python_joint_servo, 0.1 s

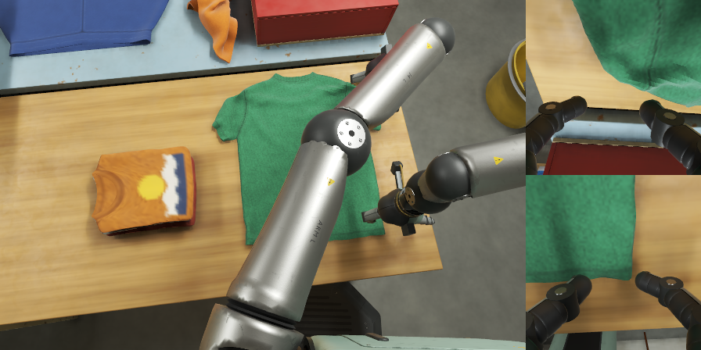R joints 108 18 -121 128 -60 -2 -83, 361 -76 74, -1 1 -100, 14 -99 -1, 34, tips 0 -27 145, 23 101 130, 0 25 146, -23 102 129. L joints 89 -17 -107 31 -69 -4 58, 715 -62 89, 34 5 -94, -14 99 0, 42, tips 0 30 145, 23 -102 129, 0 -29 146, -23 -102 129. Torso joints 706. Base. Camera 196 211 913, 30 0 -95, 3 -100 1
right.servo_j([1.878, 0.317, -2.113, 2.239, -1.040, -0.028, -1.450])
right.gripper.move(0.034)
right.move_thumb(0.000, -0.027, 0.145)
right.move_index(0.023, 0.101, 0.130)
right.move_middle(0.000, 0.025, 0.146)
right.move_ring(-0.023, 0.102, 0.129)
left.servo_j([1.545, -0.292, -1.859, 0.533, -1.211, -0.077, 1.004])
left.gripper.move(0.042)
left.move_thumb(0.000, 0.030, 0.145)
left.move_index(0.023, -0.102, 0.129)
left.move_middle(0.000, -0.029, 0.146)
left.move_ring(-0.023, -0.102, 0.129)
torso.move(0.706)
base.move(0.000, 0.000, 0.000)

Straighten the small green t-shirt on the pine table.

right.servo_j([1.877, 0.315, -2.113, 2.236, -1.040, -0.028, -1.451])
right.move_thumb(0.000, -0.026, 0.145)
right.move_index(0.023, 0.103, 0.129)
right.move_middle(0.000, 0.026, 0.146)
left.servo_j([1.546, -0.286, -1.857, 0.542, -1.211, -0.080, 1.006])
left.move_ring(-0.023, -0.103, 0.129)
